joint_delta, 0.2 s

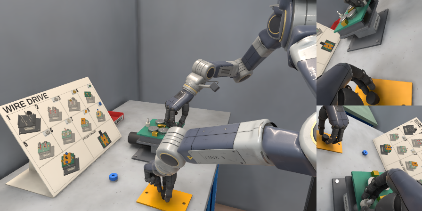R joints 43 46 -97 106 34 -58 16, 420 -2 115, 5 1 -100, 64 77 4, 8, tips 15 35 123, 24 58 125, 7 58 125, -10 43 56, -22 42 51. L joints 91 60 -121 96 84 -38 -50, 374 258 26, 0 0 -100, -61 79 0, 29, tips 14 -25 125, 24 -69 126, 6 -68 125, -10 -40 66, -21 -39 60. Torso joints 680. Base. Camera 190 797 486, 34 -88 -33, -93 -35 0

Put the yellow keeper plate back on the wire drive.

R501499499499499501500492t501518493i497490496m499489495r500500500l500500500 L500500500500500500500499t500500500i500500500m500500500r500500500l500500500
